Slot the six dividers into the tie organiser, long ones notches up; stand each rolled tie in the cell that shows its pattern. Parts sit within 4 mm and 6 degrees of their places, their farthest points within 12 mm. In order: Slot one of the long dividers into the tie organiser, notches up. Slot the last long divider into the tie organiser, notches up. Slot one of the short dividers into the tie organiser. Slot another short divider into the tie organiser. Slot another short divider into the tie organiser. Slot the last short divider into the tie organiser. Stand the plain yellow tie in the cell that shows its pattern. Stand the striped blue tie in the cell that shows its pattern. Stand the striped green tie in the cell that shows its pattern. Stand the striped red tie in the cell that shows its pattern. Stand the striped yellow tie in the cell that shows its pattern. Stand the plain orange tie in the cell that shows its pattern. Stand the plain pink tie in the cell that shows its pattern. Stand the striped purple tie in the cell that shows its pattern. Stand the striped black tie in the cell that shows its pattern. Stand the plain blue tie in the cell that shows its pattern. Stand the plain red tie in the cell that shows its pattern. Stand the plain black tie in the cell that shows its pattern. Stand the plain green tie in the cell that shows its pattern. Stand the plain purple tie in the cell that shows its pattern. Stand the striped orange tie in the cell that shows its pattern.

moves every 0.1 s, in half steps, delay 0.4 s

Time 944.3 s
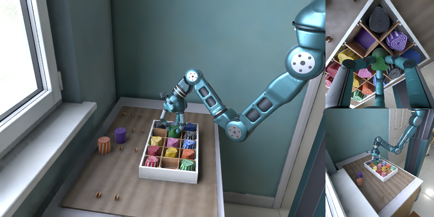C527 R519653501500600500599500513030t500477652i521512652m480512653e578630468

R500500500
hold
Ri499500500m500500499
R500498500t500495501i505503501m496503500
R500494500t500484501i513508501m487508501
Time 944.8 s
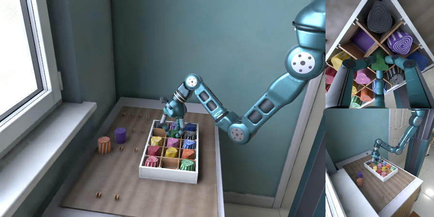C527 R518657501500600500599500513030t500477652i521512652m480512653e580631466

R500492500t500478500i518510500m482510500
R500488500t500481499i516509499m485509499
R498478501t500487499i513507499m491505499
R492466501t500496500i505503500
R469452502i501501500
R440448503503500501500
R411460504
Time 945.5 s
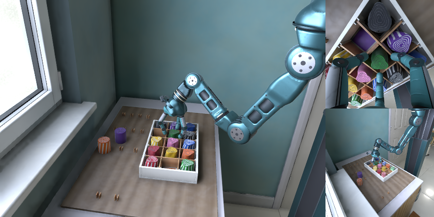C527 R519655501500600500599500513069t500457653i536521653m463521653e579631466

R392480505503500503500
R384496506503500503500
R384504506506500504500
R384508506506500504500
R386512505506500504500
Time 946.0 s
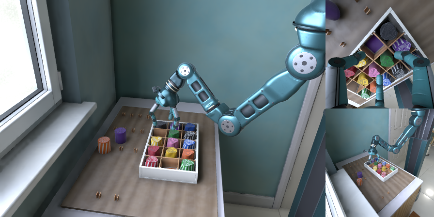C527 R507645502499600501599500513078t500453653i541524652m460523652e569624471

R391514506504500505500
R399514505504500505500
R423510504504502505500
R450508501
R478504503503500503500
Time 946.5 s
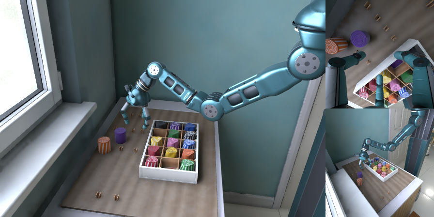C527 R477645504498600504599502513078t500453653i541524652m460523652e551609473

R492500502
hold
R500502500
hold
hold
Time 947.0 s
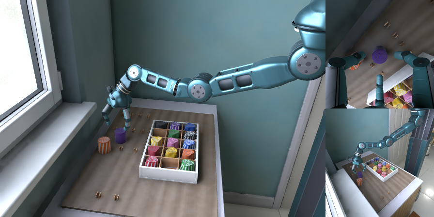C527 R459648504496600506599504512078t500453653i541524652m460523652e539592474

R500504500
R500516500e500516500
R500526500e500530500
R500528500e500532500
R500514500
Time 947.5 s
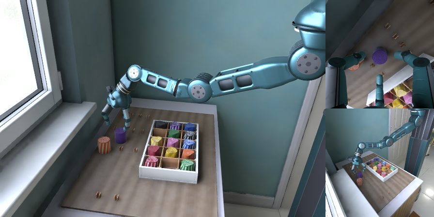C527 R459648504495600507599504513078t500453653i541524652m460523652e539592474

hold
hold
hold
hold
R498524501t500502500i499499500m501499500
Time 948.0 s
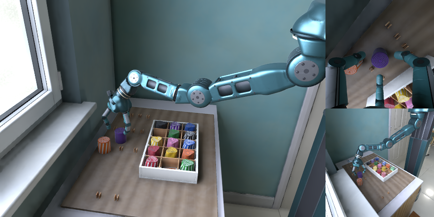C527 R459653504495600507599504512078t500453653i541524652m460523652e539598474

R499542503t500507500i494496500m506496500
R501534502t500512500i490494500m510494500
R498514501t500512500i490494500m510494500
Rt500513500i490494500m510494500
Rt500512500i490494500m510494500
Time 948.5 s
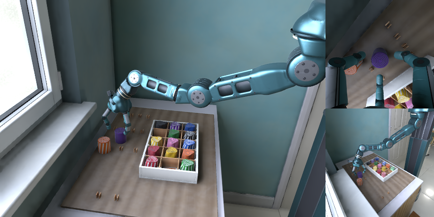C527 R459654505495600507599504512077t500453653i541524652m460523652e539597474

Rt500506500i491495500m504498500
Rt500504500i495497500m505497500
Rt500503499i498499499m502499499
Rt500506498i496498498m506497498
hold
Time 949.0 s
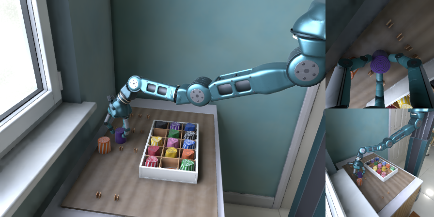C527 R459659505495600507599504512044t500472653i527516653m474515653e539596475

Ri496498499
hold
R500498500
R500486500m503498499
R500468500
R500440500
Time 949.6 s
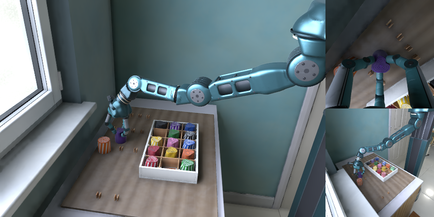C527 R459659505495600507599504512033t500477652i522513652m478513652e539596475

R504416501
R525408498
R550418499
R579452498
R601482499
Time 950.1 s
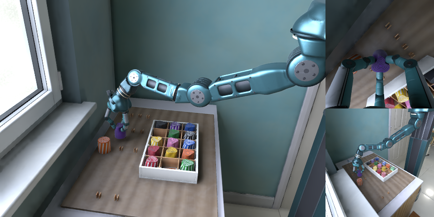C527 R459650505495600507599504513031t500478652i521512652m479512652e539597474

R613508497
R611518498497498499500
R604524496i498499499
R594522497
R573518498499500498500
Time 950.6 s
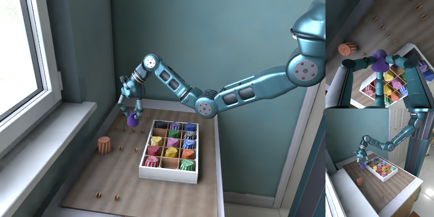C527 R477636504494600507599505513031t500478652i521512652m479512652e547609474

R546514500
R521508500
hold
R500500500
hold
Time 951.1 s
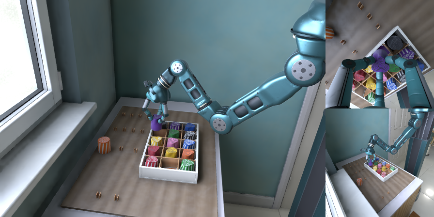C527 R500641504494600507599505513031t500478652i521512651m479512652e563625473

R500500500
R500508500
R500520500
R500540500
R500554500
R500556500
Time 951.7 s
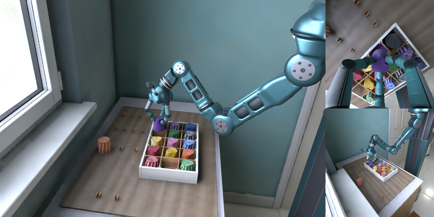C527 R502641503495600506599505513030t500478652i521512651m479512652e565626472

R500548500
R500534500
R500522500
R500510500
hold
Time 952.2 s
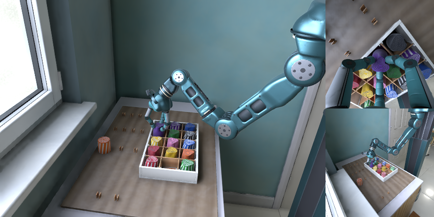C527 R502652504495600506599504513030t500478652i521512651m479512652e568629470

hold
hold
Rt500499500i501500500m501500500
R500496500t500490501i508505501m492504501
R500492500t500480501i516510501m484509501
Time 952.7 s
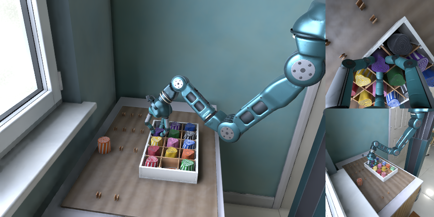C527 R502657504495600506599505513030t500478652i521512651m479512652e570631468

R500486500t500479501i518510501m482510501
R497480499t500479500m487507500
R495472497t500491500m492505500
R482456495503498501500t500498500
R465448488503494501500t500501500m499501500
R436458479503488503500
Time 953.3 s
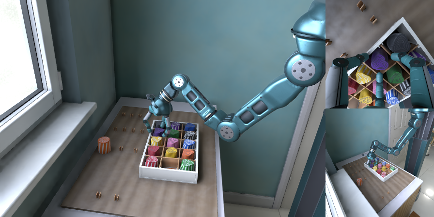C527 R502655504494600506599505513068t500457653i537521653m464521653e570630469

R416478473506484504500
R404494468506484506500
R402504469506484506500
R404510468506482506500
R404512470507482508500
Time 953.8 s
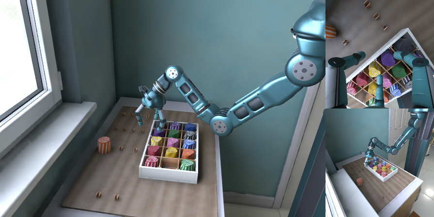C527 R492645500492599508598506519078t500453652i540523653m459524653e562625470

R404516470505482509500
R404518470505484509500
R411518472505484509500
R421516475505486509500
R442512483504490507500
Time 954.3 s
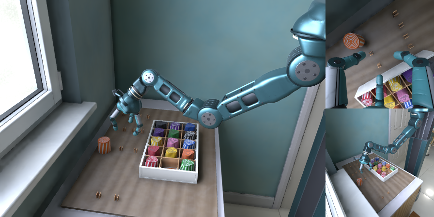C527 R466647492486598512593509534078t500453652i540523653m459524653e549615467

R463508489502494506500
R484504495
hold
R500500500
hold
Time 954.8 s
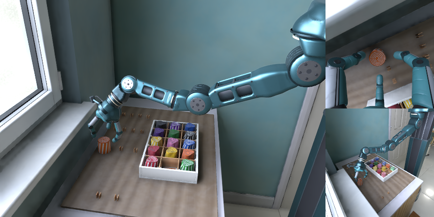C527 R446651486479597514588512546078t500453652i540523653m459524653e537600465

R500506500t500503500i497499500m503498500
R498532501t500508500i493496500m507496500
R498556501500498500500t500512500i489494500m511494500
R498544501t500512500i489494500m511494500
R499518503t500512500i489494500m511494500
Rt500509500
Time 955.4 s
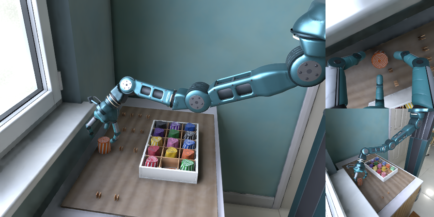C527 R445651486478597514588513546077t500453652i540523653m459523653e536598465

R502500499t500504499i495497498m506497498
Rt500504499i494497498m506496498
R500502500
Rm505497499
hold
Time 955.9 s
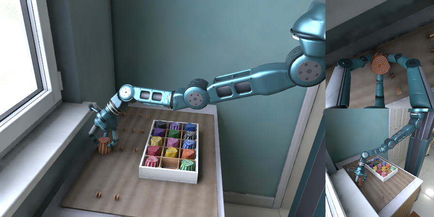C527 R445659486478597514587513547043t500471653i526515653m473515653e535595466

Rt500502499i497498499
hold
hold
R500494500t500502500e497492499
R500484500e497482499
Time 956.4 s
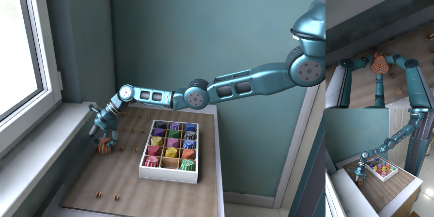C527 R445659486478597513587513547036t500473652i522513652m478513652e535595466

R500470500e499470498
R502460499i497498500m503498499e499460498
R502448499t500502499e499456498
R502442499i497498499e501458497
R500444500m503498499e501456497
R500450500t500502500e499454498
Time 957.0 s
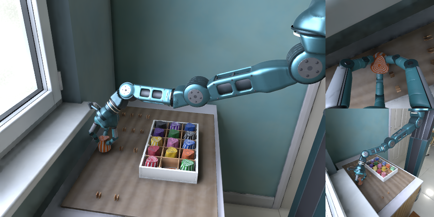C527 R445656486478597514587513547034t500475652i522512651m478513652e535592466

R500452500e497452499
R500452500e499454498
R500452500m503498499e499454498
R500454500t500502499e497454499
R500456500i497499499e497454499
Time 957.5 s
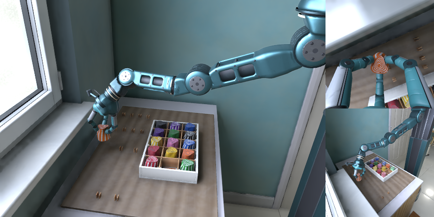C527 R445642486478597514587513547032t500475652i520512651m479512652e535580466

R500456500m503498499e499456498
R500454500e499456498
R502456499e499454498
R502456499e499454498
R500456500e497452499
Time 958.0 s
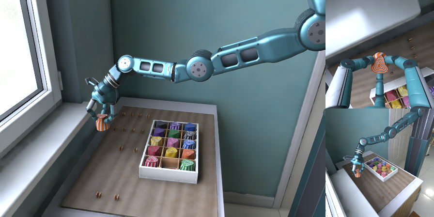C527 R445630486478597514587513547031t500476652i520512651m479512652e535568466

R500462500e497450499
R500472500e496454499
R500484500
hold
R500500500
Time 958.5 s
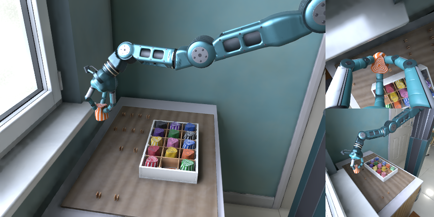C527 R445618486478597513587513547030t500476652i520511651m479512652e535556466

hold
hold
R511502494500496500500
R524506488500488500500
R544514480500478500500
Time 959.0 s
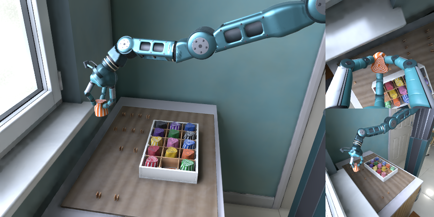C527 R445614486478597513587514547030t500476651i520511651m480512652e535550466

R560516470500470500500
R572524464499464498500
R574526463500460500500
R576528463500460500500
R576530463499460498500
